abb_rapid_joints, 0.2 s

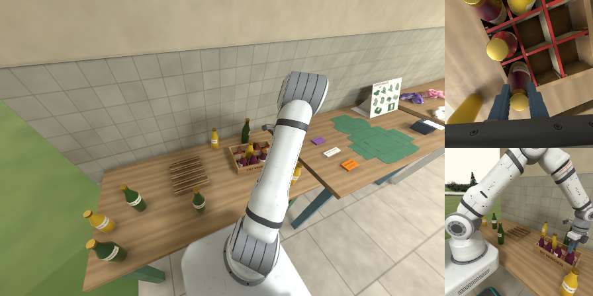R joints 46 37 97 0 46 -112, 451 -403 147, 0 1 -100, 91 -40 0, 24. Torso joints 536. Base. Camera -1 118 769, 65 -27 -71, -39 -92 0
MoveAbsJ [46.0,37.0,97.4,0.4,45.7,-112.5], vmax, fine, tool0;
g_MoveTo 23.6;
Set_torso [535.7];
Set_base [0.0,0.0,0.0];

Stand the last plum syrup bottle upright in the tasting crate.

MoveAbsJ [46.0,37.8,97.9,0.4,44.4,-112.4], vmax, fine, tool0;
g_MoveTo 14.1;
